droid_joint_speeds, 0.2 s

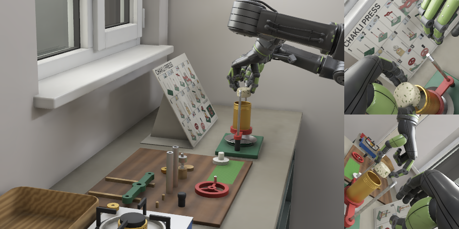R joints 52 27 -34 69 111 -78 -80, 549 -79 207, 11 58 -81, -15 81 57, 30, tips 15 25 124, 21 69 126, 4 69 125, -12 70 122, -28 72 109. L joints 104 26 -105 112 60 -77 95, 488 48 211, 1 0 -100, -100 -4 -1, 42, tips 15 -16 124, 23 -73 125, 6 -74 125, -10 -41 64, -21 -39 57. Torso joints 408. Base. Camera -393 1657 588, 57 -78 -25, -80 -60 2

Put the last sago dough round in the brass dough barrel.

[0.00, 0.00, 0.00, 0.00, 0.00, 0.00, 0.00, 0.69, 0.000, 0.000, 0.000, 0.000, 0.000, 0.000, 0.000, 0.000, 0.000, 0.000, 0.000, 0.000, 0.000, 0.000, 0.000, -0.09, 0.00, -0.05, 0.00, -0.12, 0.03, 0.05, 0.60, 0.000, 0.000, 0.000, 0.000, 0.000, 0.000, 0.000, 0.000, 0.000, 0.000, 0.000, 0.000, 0.000, 0.000, 0.000, 0.000, 0.000, 0.000, 0.00]
